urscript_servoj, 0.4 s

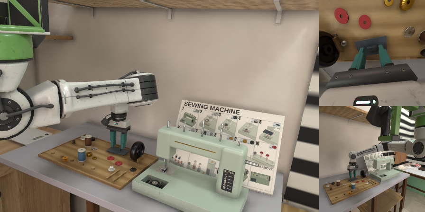R joints 15 92 -109 91 92 -71 59, 876 210 47, 0 0 -100, -28 96 0, 40. Torso joints 417. Base. Camera 126 -556 540, 78 57 -27, 60 -79 6
servoj([0.2701, 1.6021, -1.8991, 1.5891, 1.6017, -1.2435, 1.0230])
rq_move(148)
set_torso([0.417])
set_base([0.000, 0.000, 0.0000])

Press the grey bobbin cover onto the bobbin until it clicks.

servoj([0.2630, 1.5836, -1.9282, 1.5768, 1.5844, -1.2140, 1.0244])
set_torso([0.418])
set_base([0.000, 0.000, -0.0002])
